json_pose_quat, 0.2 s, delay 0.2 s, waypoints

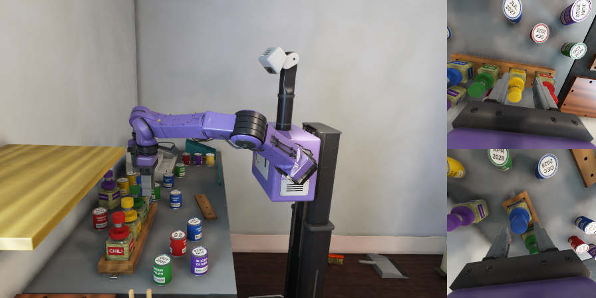R 611 -31 201, 0 0 -100, -93 37 0, 50. L 567 204 213, 0 0 -100, 13 99 0, 50. Base. Camera 476 1222 627, -15 -95 -26, -99 14 4
{"right": {"position": [0.611, -0.031, 0.201], "rotation": [0.000, 0.562, -0.827, -0.001], "gripper": 0.050}, "left": {"position": [0.567, 0.204, 0.213], "rotation": [0.001, -0.065, -0.998, 0.002], "gripper": 0.050}, "base": [0.000, 0.000, 0.000]}

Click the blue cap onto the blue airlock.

{"right": {"position": [0.521, -0.025, 0.242], "rotation": [0.000, 0.560, -0.828, 0.000], "gripper": 0.049}, "left": {"position": [0.566, 0.204, 0.213], "rotation": [0.000, -0.066, -0.998, 0.001]}}
